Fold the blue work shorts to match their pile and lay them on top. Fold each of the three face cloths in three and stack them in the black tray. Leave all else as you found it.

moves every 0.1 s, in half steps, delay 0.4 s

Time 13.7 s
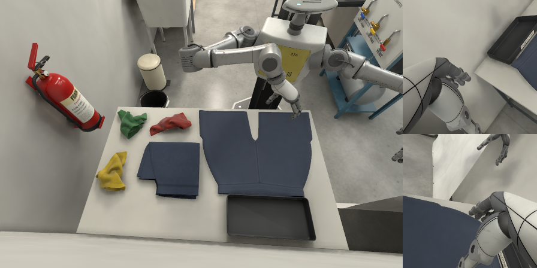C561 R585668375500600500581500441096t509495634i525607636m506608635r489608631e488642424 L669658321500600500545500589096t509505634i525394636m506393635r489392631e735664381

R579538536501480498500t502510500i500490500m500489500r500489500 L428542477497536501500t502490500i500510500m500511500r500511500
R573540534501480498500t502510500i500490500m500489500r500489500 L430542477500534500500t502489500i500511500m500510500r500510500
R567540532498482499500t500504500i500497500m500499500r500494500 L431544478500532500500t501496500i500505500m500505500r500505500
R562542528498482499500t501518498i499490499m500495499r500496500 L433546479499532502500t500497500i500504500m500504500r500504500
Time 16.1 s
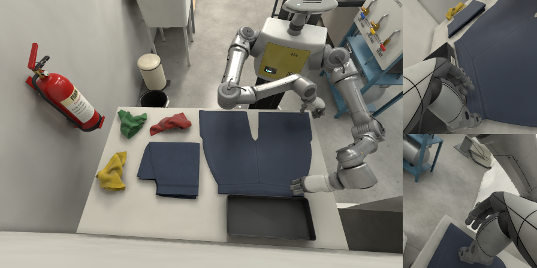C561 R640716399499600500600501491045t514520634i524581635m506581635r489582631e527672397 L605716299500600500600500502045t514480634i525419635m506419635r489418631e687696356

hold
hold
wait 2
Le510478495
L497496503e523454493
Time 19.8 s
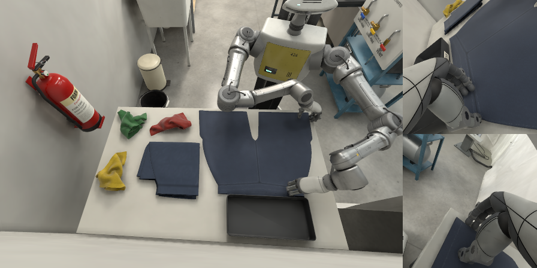C561 R640725399499600500600501491046t513519634i524581635m506581635r489582631e527679398 L604725300500600500600500503044t514480634i525419635m506419635r489418631e695681355

R495504503t502525495i499487498m500493498 L497504503500500506500t501495500i500504500m500504500r500505500
R493504502t504539488i499479495m500489497r500496500 L497504503501500511500i500505500m500505500r500505500
R493502502t504540484i499478493m500487496r500496500 L495504503t501495500i500505500m500505500r500505500
R493500502t502526488i499484494m500488497r500494500 L493504502501500504500i500504500m500504500r500505500
R491498503t501519491i498485495m500490498r500492500 L491504503t501495500i500505500m500505500r500505500
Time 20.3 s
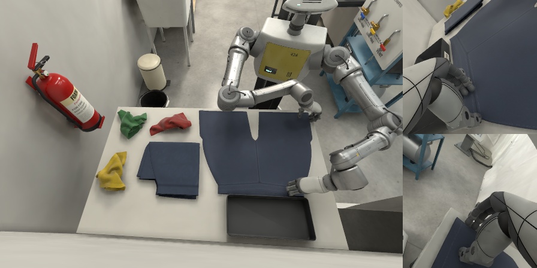C561 R640726399499600500600501491034t515527633i524576635m506578635r489578631e527679398 L604725300498600500600502503041t514478634i525421635m506421635r489421631e696682355

R491500503t501519491i498483495m500491499r500493500 L491504503t501495500i500505500m500505500r500505500
R491500503t501520490i498481494m499491498r500494500 L489504503500500500500t501494500i500505500m500505500r500505500
R491500501t502522489i498479493m499490497r500495500 L489504503t501494500i500505500m500505500r500505500
R491502501t502523488i498478492m500489497r500496500 L491504503t501493500i500505500m500505500r500505500
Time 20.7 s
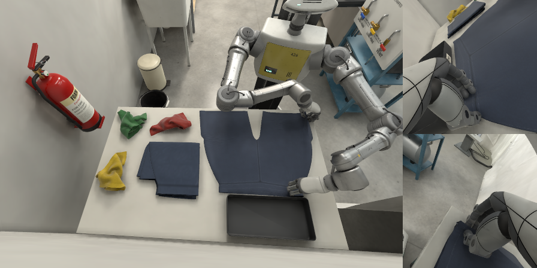C561 R638726399499600500600501491000t519550627i524566633m507567632r489571631e525680399 L603725300494600500600506503033t514476634i525427635m506426635r489427631e696683355

R491502501t502524487m500489496r500496500 L491504503t501493500i500505500m500505500r500505500
R491502501t502525486i496476490m500488495r500496500 L491504503t501493500i500505500m500505500r500505500
R491502501t502525486m499488495 L491504503t501492499i500505500m500505500r500505500
R491502501t502524486 L491504503t501492499i500505500m500505500r500505500
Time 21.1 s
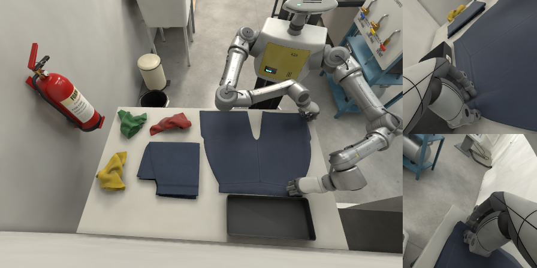C561 R637726400500600500600500491000t519550628i525566635m506565634r489564632e524679399 L601725300495600500600505503023t515473635i525434635m506433635r489434631e695683355

R491502501t502524487i503475490r500499500 L491504501t501493499i500505500m500505500r500505500
R493502502t502524487 Lt501494500i500505500m500505500r500505500
Rt502524486i503474489m501492496r500499500 Lt501494500i500505500m500505500r500505500
Rt502523486i502473489m500490496r500498500 Lt500498500i500505499m500505500r500506500
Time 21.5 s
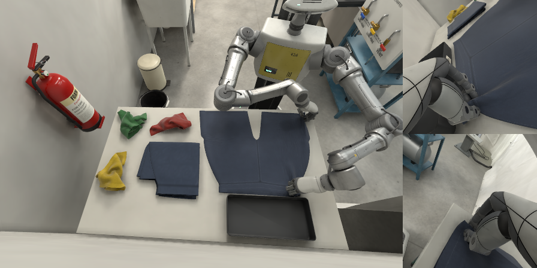C561 R636726400500600500600500491000t519553628i518566635m505559633r489560632e523679400 L600725300494600500600506503010t516466635i525441635m506439635r489440631e694683355

Rt502523486i498473488 Li500505499m500506500
Rt502524486i494474489m500488495r500498500 L499506502t502487496i499506498m500503498
Rt502524486 Lt504469489i496514494m499507496
Rt502525486 Lt506454478i494522489m499511493
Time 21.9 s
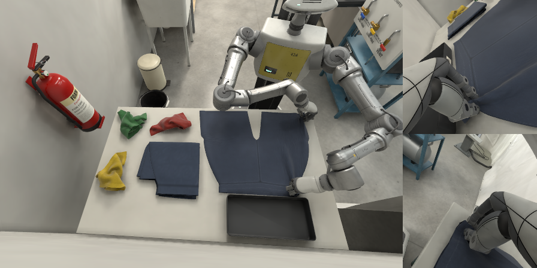C561 R635726400500600500600500491000t520554628i527565635m506561634r489559632e522679400 L599725300494600500600506503004t516465636i525445636m506443636r489446632e694683355

Rt503526485i494474488m500488494r500498499 Lt507451474i493525487m499513492
Rt503526485 Lt507452474
R497504501t503526484i494473488 Lt507452474
Rt503526484r500499500 Lt507452474
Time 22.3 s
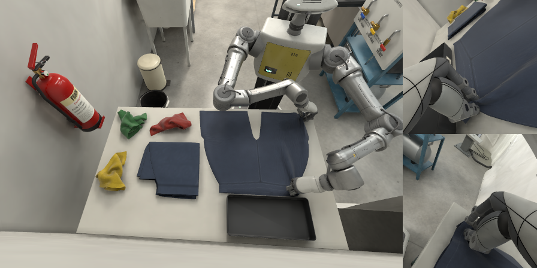C561 R635726400500600500600500491000t520554629i527564636m506560635r489558632e522679400 L599725301494600500600506503002t516464635i524446636m506444636r489448632e694683355

R497500501t503526484m499487494 L497502501t507452474m500514492
R497494501t503526484 L497498501t507452474
R495486503t503526484r500499500 L496490501t507452474m502514493
R495478503t503527484i493472487 L495482503t507453474m504512494
R495472503t503527484 L495476503t507453474i492526486
R494472504t503527484m499487494r500499500 L495474503t507453474m502513493
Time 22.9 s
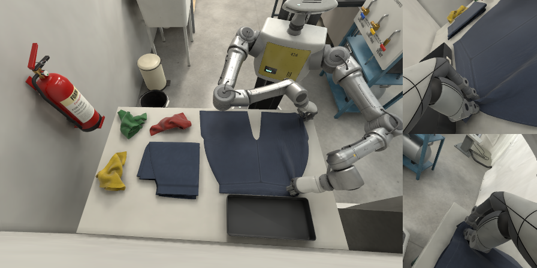C561 R635725400500600500600500491000t520554629i527564636m507561635r489556631e522679400 L599725301494600500600506503001t516463635i525446636m504445635r489448632e694683355

R494470504t503527483m499486493 L493474502t507453475
R493470502t503527483r500499500 L492474504t507453475
R493472502t503527483 L492474504t507453474
R495474503t503527483 L495476503t507453474
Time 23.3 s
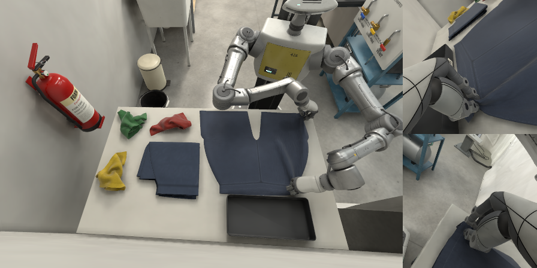C561 R634721400499600500600501491000t520554629i527564636m507560635r489556632e521675400 L598722300494600500600506503000t517461635i526446636m508445635r489449631e693681354

R497476503t503527483 L495482503t507453474i491527485
R497482503t503527483 L497486503t507453474
R497490503t503527483 Lt507453474m496515492
Rt503527483 L499494502t507453474
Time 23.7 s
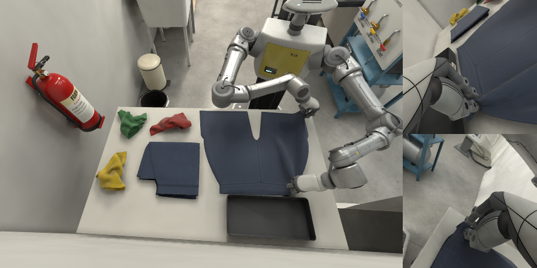C561 R633716400500600500600501491000t520554629i527564636m506560635r489555632e520671400 L597717301494600500600506503000t517461635i526445636m509445636r489449632e692679353

Rt503527483 Lt507453474
Rt503527483 Lt507453474
Rt503527483 Lt507453474
Rt503527483 Lt507453474
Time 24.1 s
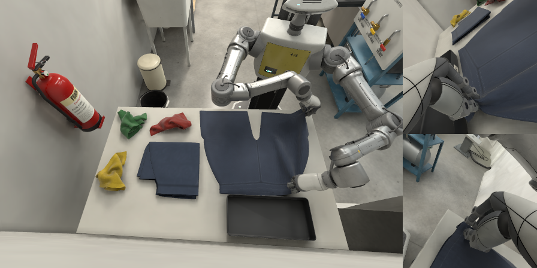C561 R632713400499600500600501491000t520554629i527564636m506560635r489555632e520669400 L597715301494600500600506503000t517460635i527445636m509445636r489449632e692679353

Rt503527483 Lt507453474
R494490504499500497500t503527483 L497494503t507453474
R488476505499502496500t503527483 L496490505t507453474
R477460505500502494500t503527483 L492482506499500497500t507453474
R468448507499502491500t503527483 L489476507499498496500t507453474e485482493
R460438508499502491500t503527483 L484472505t507453474e482478492
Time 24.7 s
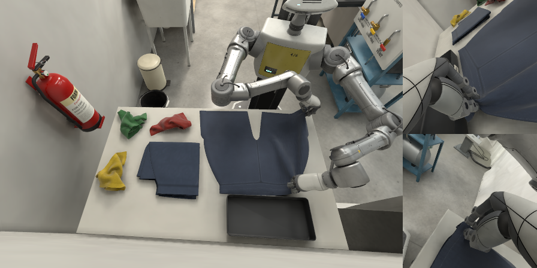C561 R632712400500600500600500491000t520554629i527564636m506560635r489555632e519669400 L597715301494600500600506503000t517460635i527445636m510445636r489449632e692678353

R451436508499502491500t503527483 L481470507501498498500t507453474
R448436506501502492500t503527483 L477468505t507453474
R444440505500502494500t503527483 L473466504499500497500t507453474
R437442505500502494500t503527483 L467464504499500497500t507453474
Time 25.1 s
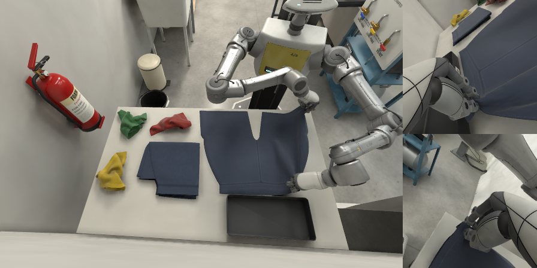C561 R626703400505600499599494489000t520554629i527564636m506560635r489555632e511665403 L595711301496600500600504504000t517460635i527445636m510445636r489449632e690675352

R433444506t503527483 L463466505t507453474
R428450508499500496500t503527483 L458468506501498498500t507453474
R429458507499500496500t503527483 L458472506t507453474
R427466506500502494500t503527483e435492565 L456476505499500497500t507453474
